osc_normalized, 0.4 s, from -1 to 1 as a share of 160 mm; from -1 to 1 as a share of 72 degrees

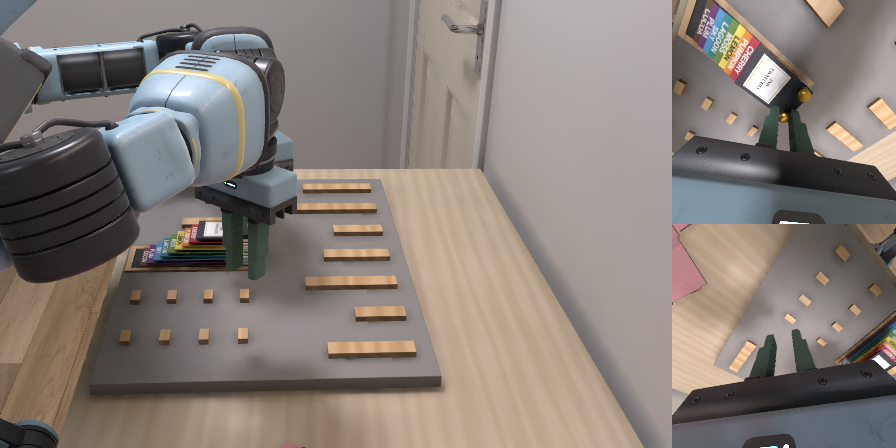R 484 -158 929, -1 -1 -100, -74 68 1, 23. L 494 42 884, 0 0 -100, 91 41 0, 15. Base. Camera 473 -1041 1410, 12 89 -44, 99 -12 3

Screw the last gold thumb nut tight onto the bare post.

[0.000, 0.000, 0.000, 0.000, 0.000, 0.000, 0.59, -0.004, -0.004, 0.000, -0.001, 0.001, 0.335, 0.46, 0.000, 0.000, 0.000]
